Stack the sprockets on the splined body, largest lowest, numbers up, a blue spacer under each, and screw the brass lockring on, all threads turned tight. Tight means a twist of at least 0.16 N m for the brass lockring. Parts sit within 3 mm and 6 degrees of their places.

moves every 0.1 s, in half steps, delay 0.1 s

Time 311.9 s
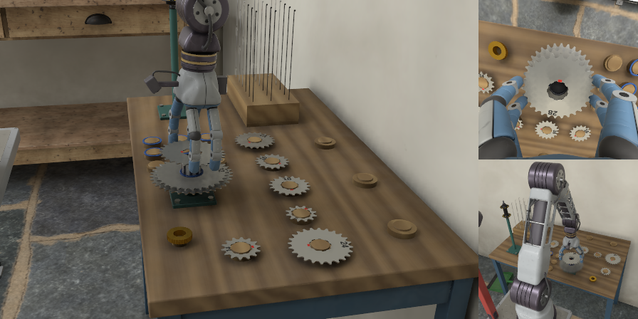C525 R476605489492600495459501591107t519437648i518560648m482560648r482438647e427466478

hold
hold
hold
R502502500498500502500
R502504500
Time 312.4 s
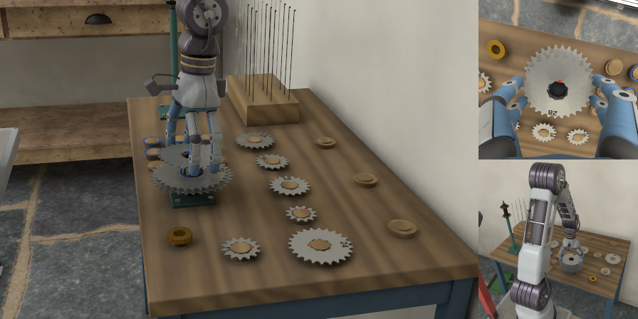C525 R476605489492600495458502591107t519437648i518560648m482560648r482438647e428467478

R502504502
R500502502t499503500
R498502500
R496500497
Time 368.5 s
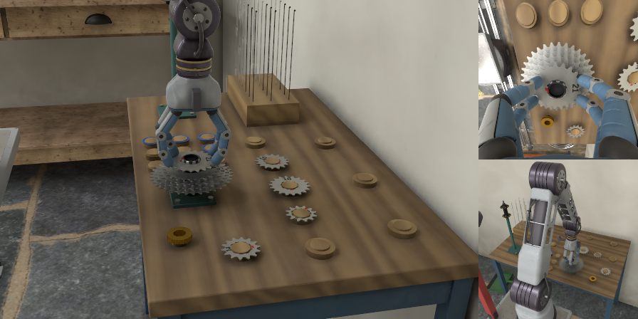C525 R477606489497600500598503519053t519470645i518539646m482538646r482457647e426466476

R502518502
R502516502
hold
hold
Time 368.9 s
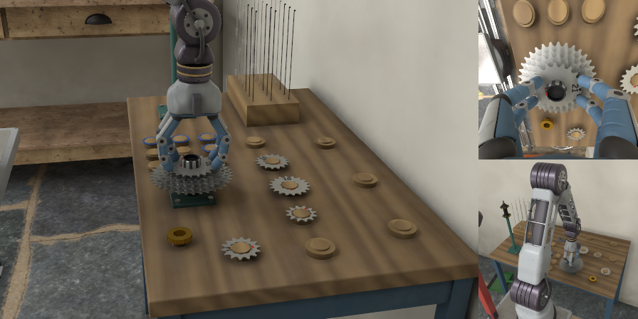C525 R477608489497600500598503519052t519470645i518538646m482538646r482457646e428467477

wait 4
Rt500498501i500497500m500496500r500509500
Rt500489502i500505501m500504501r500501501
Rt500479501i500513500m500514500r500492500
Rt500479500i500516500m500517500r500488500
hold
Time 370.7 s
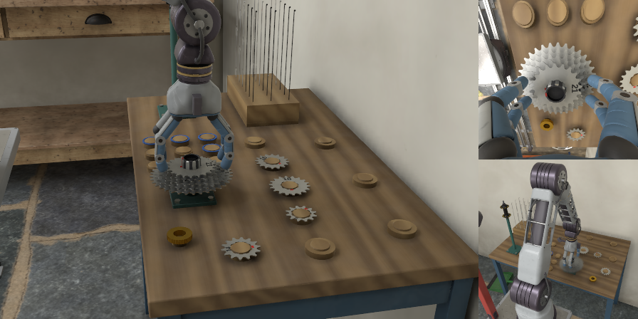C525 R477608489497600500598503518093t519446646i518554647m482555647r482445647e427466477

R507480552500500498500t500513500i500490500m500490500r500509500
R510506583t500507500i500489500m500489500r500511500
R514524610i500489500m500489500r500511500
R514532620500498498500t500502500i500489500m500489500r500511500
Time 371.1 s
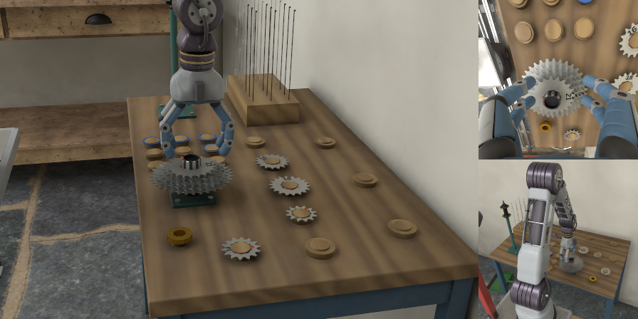C525 R479606501498600500598502518068t519459647i518543647m482544647r482455647e428468484

R515536624t500504500i500488500m500488500r500511500
R516536620500500498500t500507500i500495500m500495500r500510500
R514532608t500509500i500495500m500495500r500505500
R511528591500500498500t500505500i500497500m500496500r500504500
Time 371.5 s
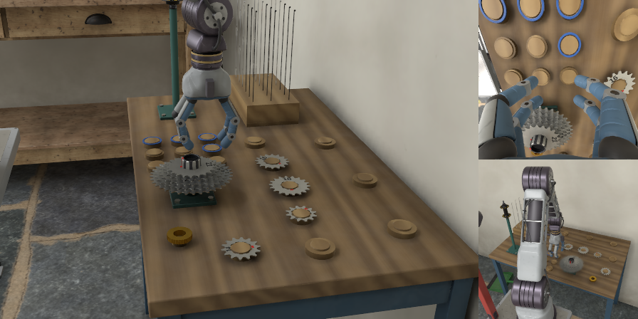C525 R482613526499600499598501519052t519464647i518533647m482533647r482468647e433476499

R507524564t500505500
R505522541t500505499i500491498m500491498r500510498
R503512519t500501500i500499500m500499500r500501500
Rt499500500
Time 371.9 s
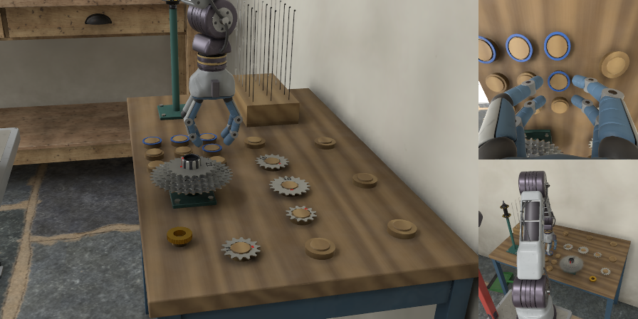C525 R483618538500600499598501519039t519471646i518527646m482527646r482474646e435481506

Rt500499501
Rr500498500
hold
hold
R500512498
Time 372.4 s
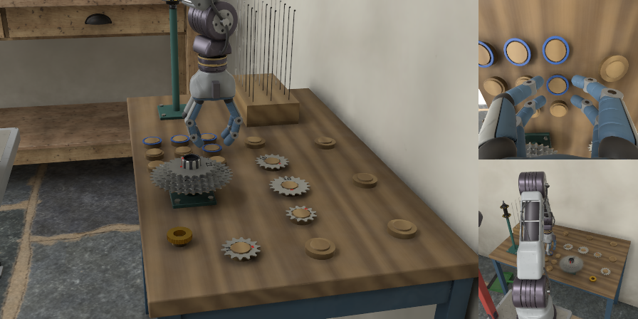C525 R484618538500600500598500519043t519470647i518529647m482529647r482471647e435481506

R500522498
R498526500
R500520500
R500512500
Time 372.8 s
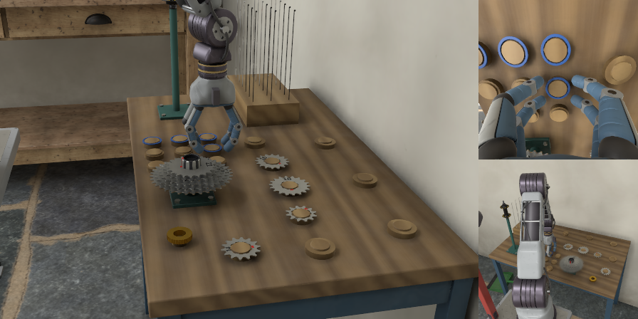C525 R483622538500600500598500519043t519470647i518529647m482529647r482471647e437483507

hold
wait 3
Rt500505500i500496500m500496500r500504500
Rt500508500i500493500m500493500r500507500
Ri500490500m500490500r500510500
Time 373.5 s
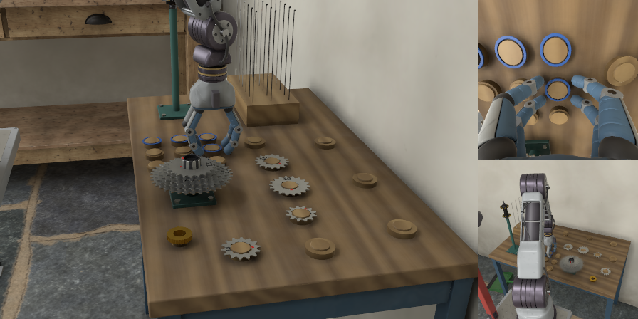C525 R483623538500600500598500519038t519473647i518527647m482527647r482472647e438484507

Rt500506500i500495500m500495500r500505500
Rt500505500i500495500m500495500r500505500
Rt500504498i500496498m500496498r500504498
Ri500494498m500495498r500505498
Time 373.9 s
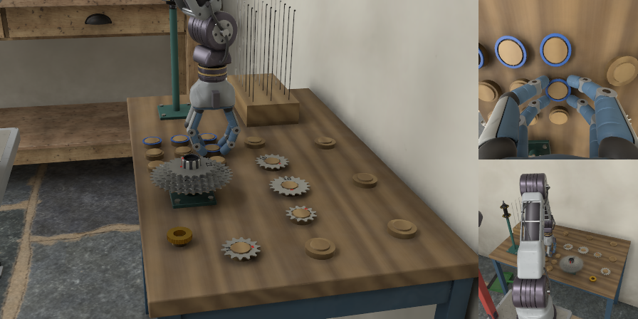C525 R483623538500600500598500519026t519479647i518521647m482521647r482479646e438484507

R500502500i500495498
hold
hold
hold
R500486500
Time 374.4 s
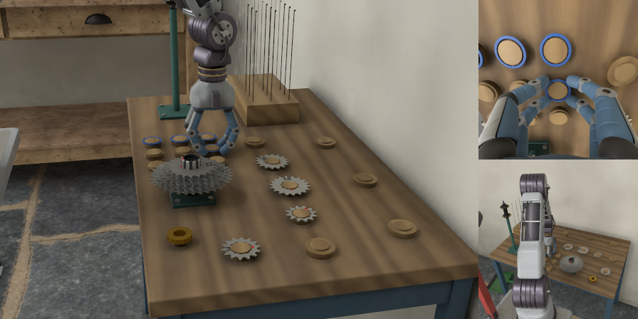C525 R483623538500600500598500519025t519479646i518521646m482520646r482479646e438484507

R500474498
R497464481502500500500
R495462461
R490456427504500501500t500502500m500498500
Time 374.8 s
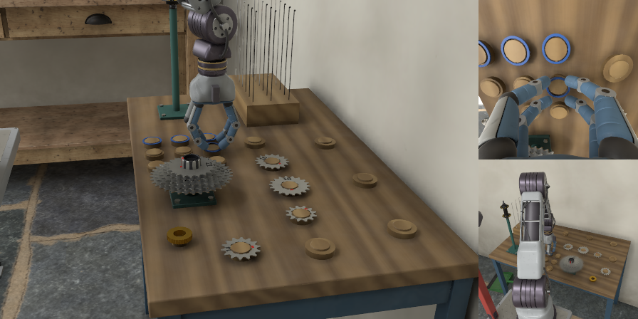C525 R483619537500600500598500519020t519481645i518517645m482518645r482482645e436481505

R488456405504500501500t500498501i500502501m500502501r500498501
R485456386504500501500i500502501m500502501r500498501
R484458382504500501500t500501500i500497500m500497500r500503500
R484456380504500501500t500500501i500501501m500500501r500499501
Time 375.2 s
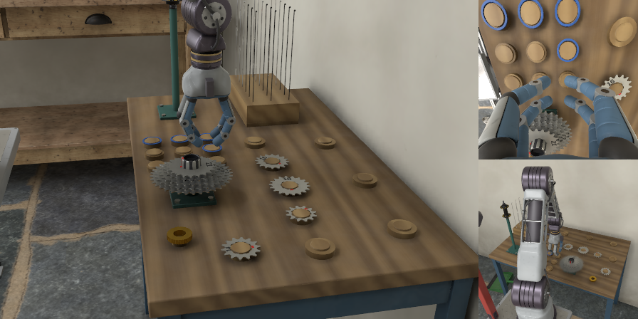C525 R481610519499600503598500519021t519481646i518518646m482518646r482482646e430472492

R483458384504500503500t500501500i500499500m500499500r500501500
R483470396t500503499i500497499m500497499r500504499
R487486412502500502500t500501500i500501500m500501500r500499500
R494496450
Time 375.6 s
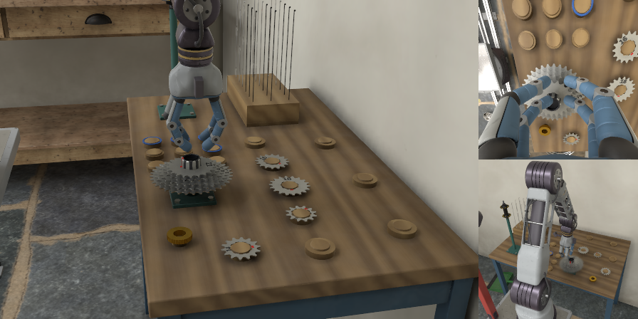C525 R477602493498600506598500519017t519483646i518516646m482515646r482484646e422463475

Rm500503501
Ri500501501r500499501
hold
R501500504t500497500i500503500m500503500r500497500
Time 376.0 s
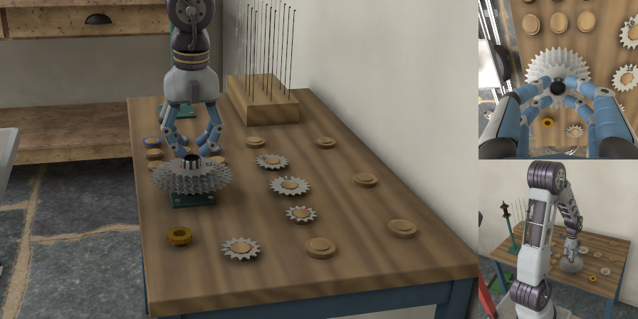C525 R476601489498600507598501519020t519482646i518518646m482518646r482482646e422463474

R503500519t500493500i500506500m500507500r500494500
R505502539498500500500t500490500i500509500m500510500r500491500
R509510564t500491500i500509500m500509500r500491500
R512522587496500499500t500495500
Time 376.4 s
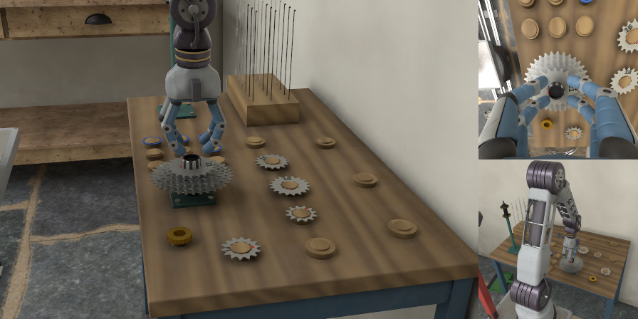C525 R477602495498600506598501519035t519474647i518525647m482525647r482475647e424464478

R514530606
R517534616496500497500
R518534619496500497500
R517534614
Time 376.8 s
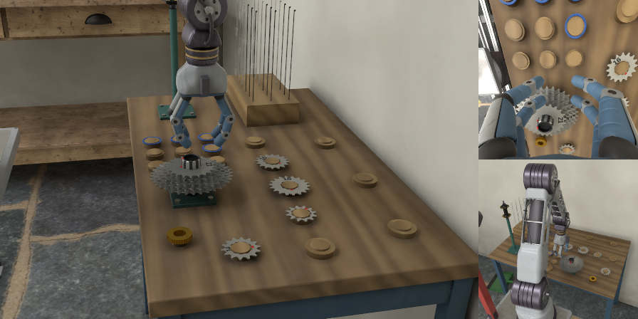C525 R480608516499600503598500519042t519471647i518529647m482529647r482471647e430471492

R513530600498500500500
R511526581498500500500
R509522556498500498500
R504518533498500498500
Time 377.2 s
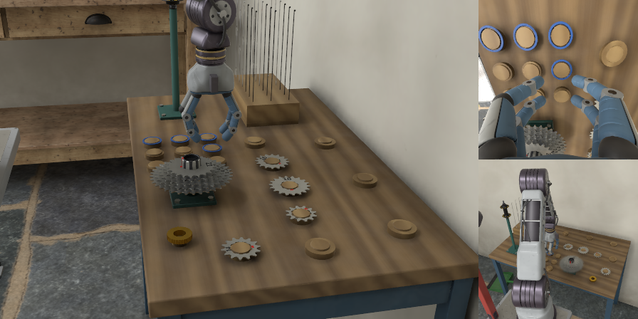C525 R483614535499600501598501519042t519471647i518529647m482529647r482471647e434478503

R502510514
hold
hold
hold
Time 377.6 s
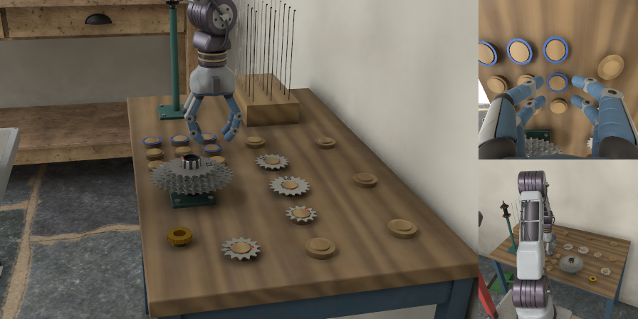C525 R484616538500600500598500519042t519471647i518529647m482529647r482471647e434480505

hold
R500514500
R500530500
R500538500
R498532500
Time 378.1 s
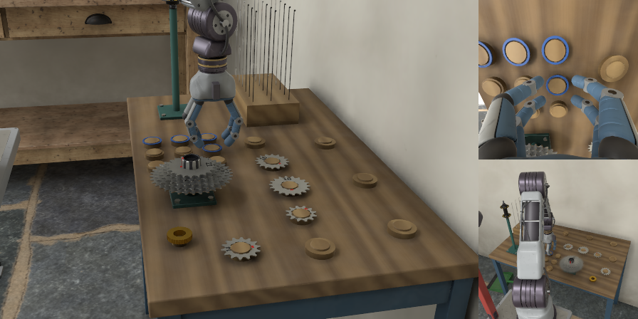C525 R484620538500600500598500519042t519471647i518529647m482529647r482471647e436482506

R500520500
hold
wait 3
Rt500503500i500497500m500497500r500503500
Rt500507500i500493500m500493500r500507500
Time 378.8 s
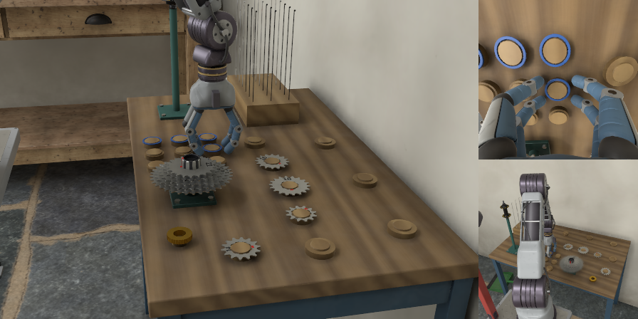C525 R484623538500600500598500519041t519471647i518529647m482529647r482471647e438484507

Rt500510500i500490500m500490500r500510500
Rt500502499i500497499m500497499r500503499
Rt500504499i500494499m500494499r500506499
Rt500504499i500495499m500495499r500505499
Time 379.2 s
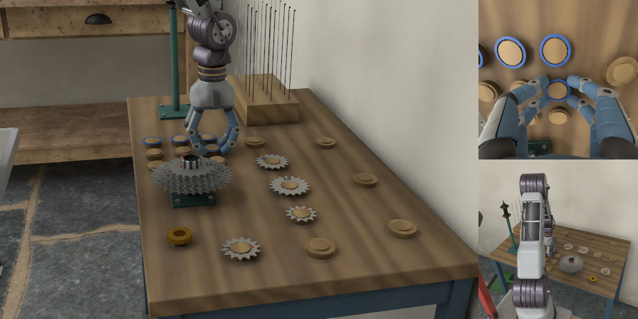C525 R484623538500600500598500519028t519478646i518522646m482522646r482477646e438484507

hold
hold
hold
R500488500r500504499
R499474496
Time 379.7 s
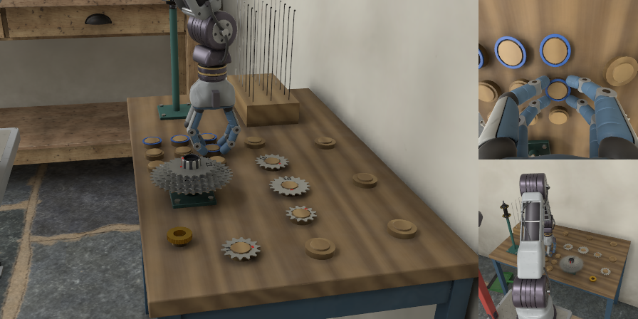C525 R484623538500600500598500519025t519479646i518520646m482520646r482479646e438484507

R497462481502500500500
R495460459
R492458430504500503500
R486458404504500503500
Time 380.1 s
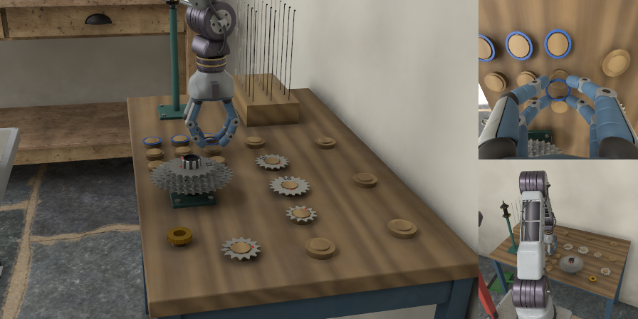C525 R483615533500600501598500519025t519479646i518520646m482520646r482479646e433477500

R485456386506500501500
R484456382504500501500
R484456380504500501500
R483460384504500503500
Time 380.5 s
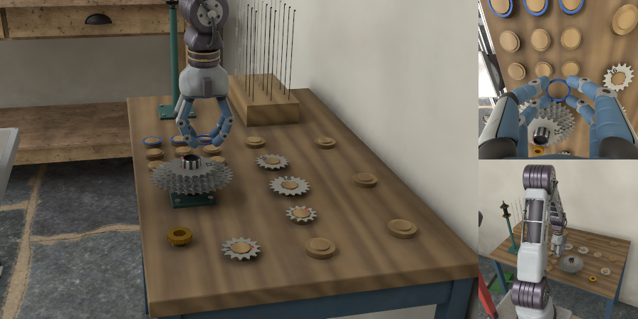C525 R480606510499600505598500519025t519480646i518520646m482520646r482479646e427467484

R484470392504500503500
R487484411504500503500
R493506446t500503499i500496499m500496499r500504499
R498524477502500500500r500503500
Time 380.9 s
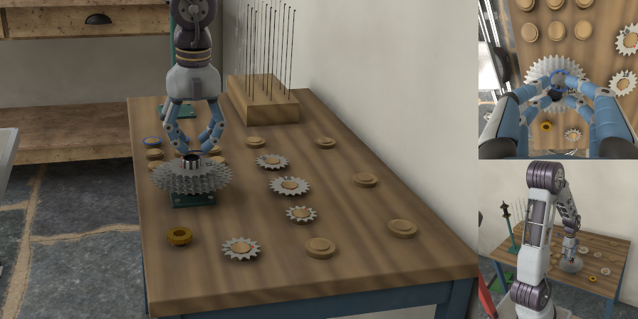C525 R477601490498600509598500519019t519482646i518517646m482518646r482482646e422463473

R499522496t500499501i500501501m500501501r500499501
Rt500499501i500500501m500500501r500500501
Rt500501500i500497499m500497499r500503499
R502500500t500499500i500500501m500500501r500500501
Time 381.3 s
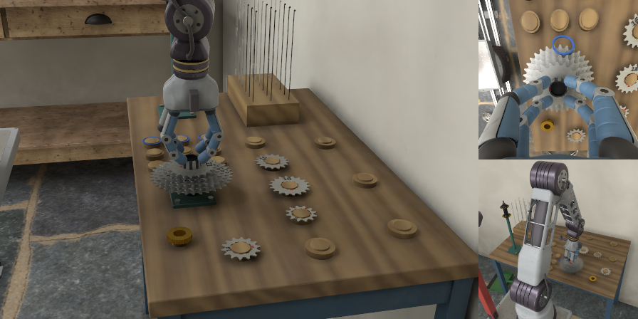C525 R476604488498600509598500519019t519482646i518517646m482517646r482483646e424464473

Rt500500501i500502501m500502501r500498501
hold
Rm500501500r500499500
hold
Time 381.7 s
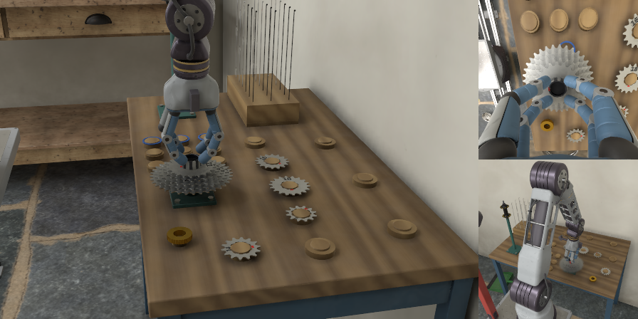C525 R476604488498600509598500519020t519482647i518518647m482518647r482482647e425464473

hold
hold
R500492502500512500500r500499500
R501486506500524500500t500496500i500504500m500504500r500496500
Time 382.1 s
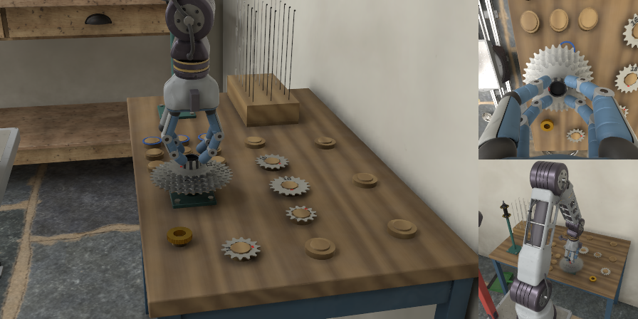C525 R477604488498600509598500519020t519482647i518518647m482518647r482482647e425464473

R503482517500536502500t500493500i500507500m500508500r500492500
R507488528500544502500t500490500i500510500m500510500r500490500
R510492538500548502500t500489500i500511500m500511500r500489500
R511496544502548502500t500489500i500512500m500512500r500489500
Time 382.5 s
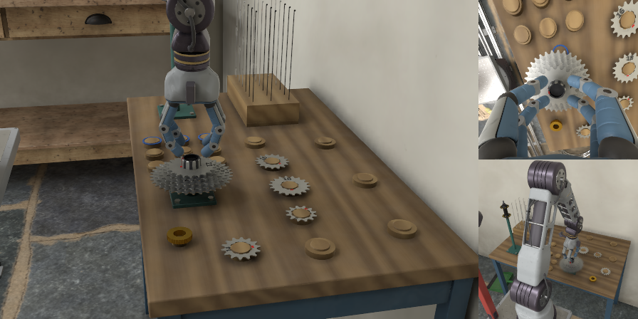C525 R477601492500600509600501492036t519473647i518526647m482526647r482474647e422463475

R513500553502548502500t500489500i500512500m500512500r500488500
R514504559502548502500t500489500i500512500m500512500r500488500
R515506565502548502500t500489500i500512500m500512500r500488500
R515504567502548500500t500489500i500512500m500512500r500488500
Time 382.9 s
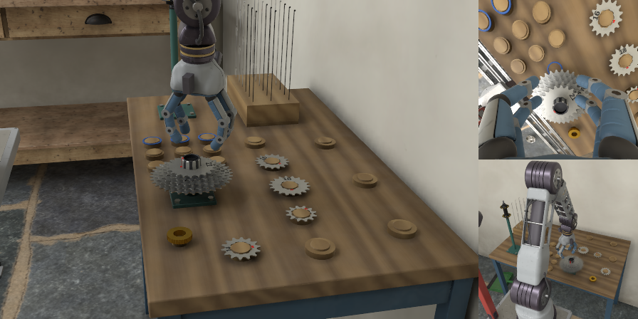C525 R480601504501600510591503459065t519459647i518540647m482540647r482460647e424465481

R515504567502548500500t500489500i500512500m500512500r500488500
R515506567502548500500t500489500i500511500m500511500r500489500
R515508565502550500500t500489499i500511499m500511499r500489499
R515512565502550500500t500489499i500511499m500511499r500489499
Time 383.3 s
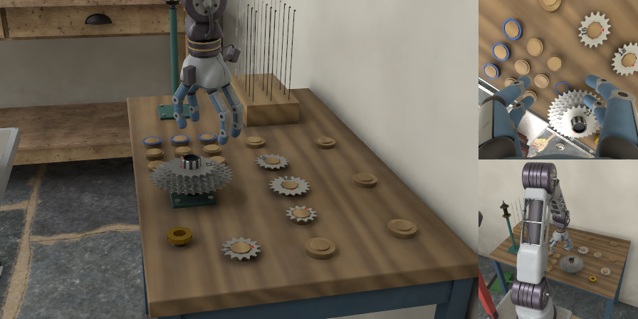C525 R483602516504599510575504434090t519447647i518553647m482553647r482447647e426467486

R516520562502548500500t500489500i500512500m500512500r500488500
R514532559502548500500t500491500i500512500m500512500r500488500
R512538551502548500500t500491500i500511500m500511500r500489500
R511538544502548500500t500490498i500510498m500510498r500490498
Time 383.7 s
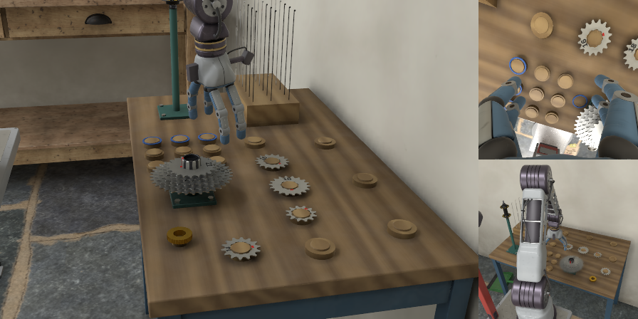C525 R487607530507599509544505411122t519431647i518570647m482570647r482431647e430473496

R506536534504550501500t500489496i500510496m500510496r500490496
R506536525502550500500t500489494i500510494m500510494r500489494
R504532515502548498500t499488493i500511493m500511493r500489493
R501530504502546498500t499489492i500512492m500512492r500488492
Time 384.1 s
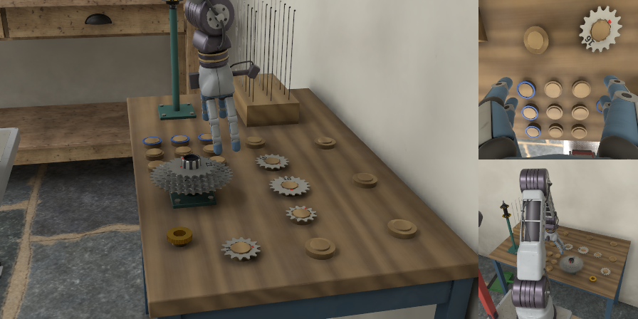C525 R488615536509599507511506401126t519418642i518582642m482582642r482418642e434478502

R498520498502540498500t500489492i500513492m500513492r500488492
R498516498502532500500t500489491i500513492m500513492r500487492
R498508500500518500500t500490491i500511492m500511492r500489492
Rm500507495r500493495
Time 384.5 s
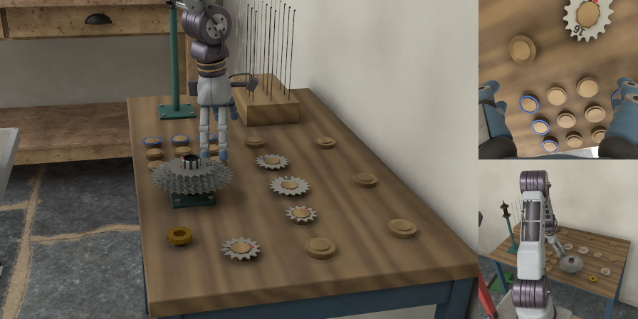C525 R488619536511599506485508401126t518403631i518597633m482597632r482403632e435480503

Rt500497497
hold
hold
R499506496
R497514491502500500500
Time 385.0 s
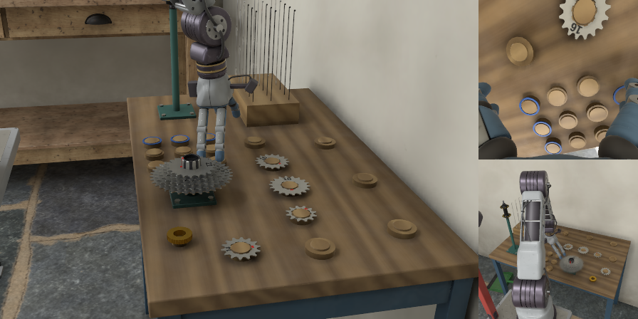C525 R488619536512599506484508402126t518399627i518600630m482602629r482398629e435480503

R496522489
R498522487
R498520489
R500518490
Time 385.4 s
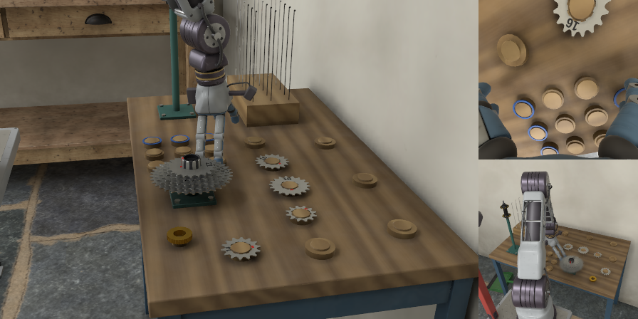C525 R487623534511599507484508402126t518399627i518600630m482602629r482398629e438482503

R499514494
R501510496
R502504500
R508502503
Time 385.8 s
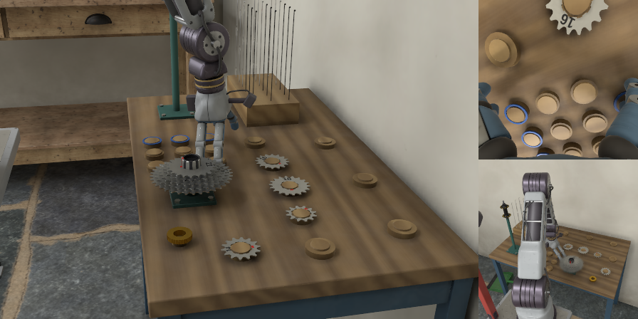C525 R487626533511599507484508402126t518399627i518600630m482602629r482398629e439483503

R515500505
R522500504
R530500503
R534500502
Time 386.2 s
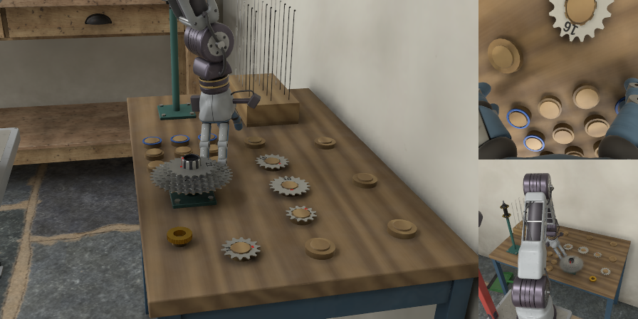C525 R491626534511599507484508402126t518399627i518600630m482602629r482398629e441484503

R540500501
R541500499
R543500497
R539500495
